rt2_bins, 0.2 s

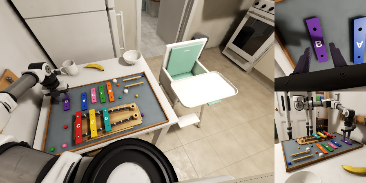R 707 361 61, -1 -1 -100, 16 -99 1, 43. Base. Camera 245 -11 646, 61 -9 -79, -14 -99 0

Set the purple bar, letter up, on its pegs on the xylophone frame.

0 129 130 126 128 128 128 156 128 128 128
